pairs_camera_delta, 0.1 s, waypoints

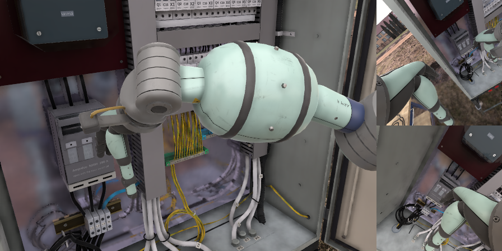R -118 72 519, -8 86 50, -55 -46 70, 96, tips 15 -12 123, 21 106 124, 4 107 125, -13 107 122. L -237 41 261, 2 93 37, 54 30 -79, 96, tips 15 12 123, 21 -106 124, 4 -106 125, -13 -107 122. Camera 1664, -3 -93 -37

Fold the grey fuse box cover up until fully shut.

R: position x=+4 y=+3 z=-4 rotation rx=-0.9 ry=+0.5 rz=-0.4 thumb thumb_x=+0 thumb_y=+0 thumb_z=+0 middle middle_x=+0 middle_y=+1 middle_z=+0 | L: position x=-1 y=-1 z=+2
